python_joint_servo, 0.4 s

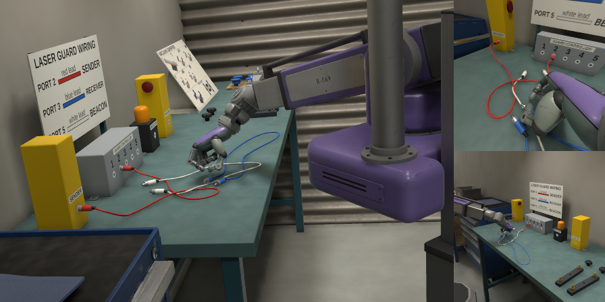R joints -2 75 103 48 -74 -52, 596 178 31, -39 32 -87, 64 77 -1, 0, tips 17 37 104, 19 59 104, 7 33 74, -8 29 68, -17 31 58. Torso joints 708. Base. Camera -683 840 527, 83 -47 -29, -52 -85 -11
arm.servo_j([-0.035, 1.310, 0.103, 0.836, -1.294, -0.900])
arm.gripper.move(0.000)
arm.move_thumb(0.017, 0.037, 0.104)
arm.move_index(0.019, 0.059, 0.104)
arm.move_middle(0.007, 0.033, 0.074)
arm.move_ring(-0.008, 0.029, 0.068)
arm.move_little(-0.017, 0.031, 0.058)
torso.move(0.708)
base.move(0.000, 0.000, 0.000)

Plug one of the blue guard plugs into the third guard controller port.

arm.servo_j([-0.023, 1.314, 0.110, 0.834, -1.304, -0.906])
arm.gripper.move(0.011)
arm.move_thumb(0.017, 0.027, 0.104)
arm.move_index(0.018, 0.069, 0.106)
arm.move_middle(0.006, 0.036, 0.086)
arm.move_ring(-0.009, 0.032, 0.078)
arm.move_little(-0.018, 0.032, 0.070)
